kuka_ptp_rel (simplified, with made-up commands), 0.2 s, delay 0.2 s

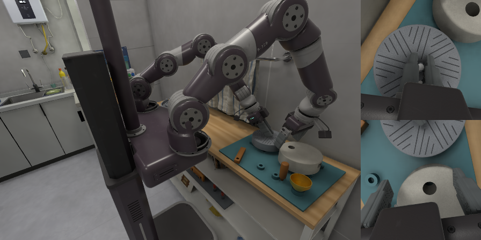R joints 23 44 2 104 -151 -39 53, 453 -283 105, 5 31 -95, 99 -17 -1, 91. L joints -33 57 2 92 -87 -21 55, 488 -183 78, 22 -56 -80, -94 -35 -1, 11. Torso joints 668. Base. Camera -171 -569 529, 43 78 -45, 85 -52 -11

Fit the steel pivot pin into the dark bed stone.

R: PTP_REL {A1 -0.01, A2 -0.11, A3 0.03, A4 0.13, A5 0.05, A6 0.08, A7 -0.05}
L: PTP_REL {A1 -0.03, A2 -0.36, A3 -0.74, A4 0.37, A5 -1.88, A6 0.01, A7 2.03}
L: GRIP(0.1)
